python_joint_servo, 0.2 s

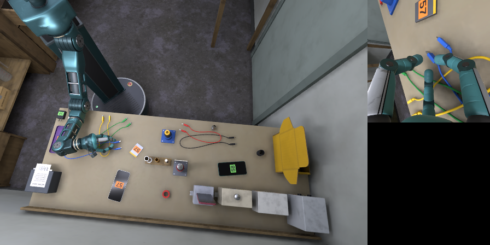R joints 45 44 65 95 -109 109, 543 -169 39, 32 67 -67, -29 -60 -74, 25, tips 0 -21 152, 18 10 152, -18 10 152. Torso joints 498. Base. Camera 957 4 1072, -22 20 -95, 64 77 1
arm.servo_j([0.782, 0.764, 1.131, 1.650, -1.903, 1.906])
arm.gripper.move(0.025)
arm.move_thumb(0.000, -0.021, 0.152)
arm.move_index(0.018, 0.010, 0.152)
arm.move_middle(-0.018, 0.010, 0.152)
torso.move(0.498)
base.move(0.000, 0.000, 0.000)

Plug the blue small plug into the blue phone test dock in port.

arm.servo_j([0.761, 0.770, 1.077, 1.634, -1.910, 1.856])
arm.move_thumb(0.000, -0.022, 0.152)
arm.move_index(0.018, 0.011, 0.152)
arm.move_middle(-0.019, 0.010, 0.152)
